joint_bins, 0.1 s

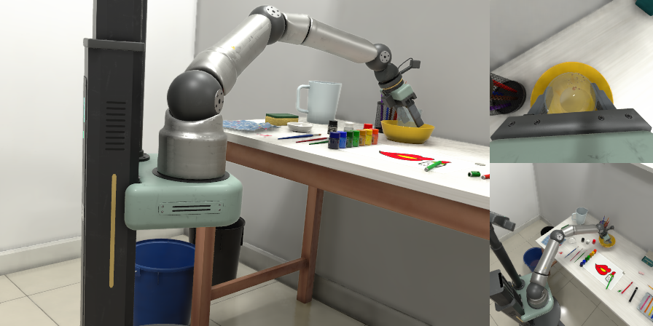R joints -51 60 -58 67 -135 -39 6, 773 237 802, 61 -7 -79, -11 -99 0, 69. Torso joints 314. Base. Camera -252 -1082 974, 35 91 -21, 94 -34 8

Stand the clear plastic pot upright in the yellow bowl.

128 129 129 128 129 129 128 155 128 128 128 128
